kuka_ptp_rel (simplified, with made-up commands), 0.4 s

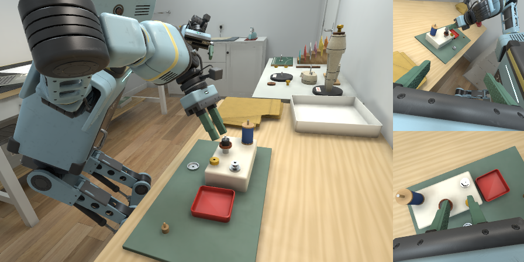R joints -7 127 46 132 80 -84 -76, 469 -329 139, 38 -37 -84, -56 -82 10, 36. L joints 105 48 -43 111 -53 71 -14, 445 102 282, -11 -89 -44, -96 -2 29, 110. Torso joints 316. Camera 397 -863 420, 2 89 -45, 100 -6 -6

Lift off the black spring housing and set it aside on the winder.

R: PTP_REL {A1 -1.50, A2 -5.83, A3 2.85, A4 -6.88, A5 10.81, A6 11.05, A7 -32.70}
L: PTP_REL {A1 0.11, A2 0.02, A3 0.07, A4 0.03, A5 0.05, A6 0.04, A7 0.09}
